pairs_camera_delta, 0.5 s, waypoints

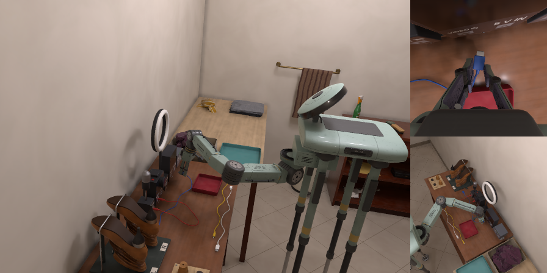R -121 204 2044, -26 85 46, 36 -36 86, 20. Base. Camera 1921, 8 -90 -42

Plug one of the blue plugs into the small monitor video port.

position x=-27 y=+11 z=+0 rotation rx=+1.1 ry=-15.6 rz=-7.5 grip=-20 | base forward=+0 left=+0 turn_left=+0.0
